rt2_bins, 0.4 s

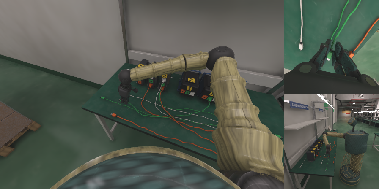R 642 47 81, 7 14 -99, -90 44 0, 15. Base. Head -8 47. Camera 129 -12 680, 68 -9 -73, -14 -99 0

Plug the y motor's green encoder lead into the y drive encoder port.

0 148 90 151 129 128 66 255 128 128 128 128 128
